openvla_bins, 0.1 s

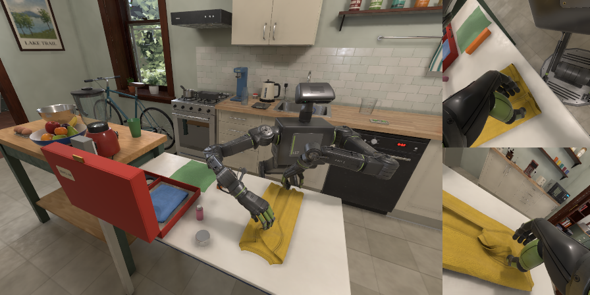R 161 287 775, 25 91 34, 81 0 -59, 37, tips 15 21 124, 21 73 125, 4 73 125, -12 73 121, -27 75 109. L 366 190 991, 25 91 33, 83 -3 -55, 37, tips 15 -21 124, 21 -72 125, 4 -73 125, -13 -73 122, -28 -75 109. Base. Camera 1469, 1 -89 -45

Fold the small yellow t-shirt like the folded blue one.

131 126 126 132 119 137 98 128 128 128 128 128 128 128 128 128 128 128 128 128 128 128 129 126 126 132 122 139 97 128 128 128 128 128 128 128 128 128 128 128 128 128 128 128 128 128 128
